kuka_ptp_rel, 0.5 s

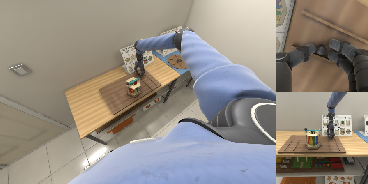R joints 81 29 -114 59 -62 7 -93, 930 -337 42, 0 0 -100, -81 -59 0, 29, tips 0 -26 177, 15 25 178, -15 25 178. Torso joints 864. Base. Head -20 55. Camera 127 -31 889, 53 -19 -82, -34 -94 0

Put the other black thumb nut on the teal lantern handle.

GRIP(11.1)
SET_thumb({thumb_x 0.0, thumb_y 9.3, thumb_z 0.0})
SET_index({index_x 0.0, index_y -9.1, index_z 0.0})
SET_middle({middle_x 0.0, middle_y -8.5, middle_z -0.1})
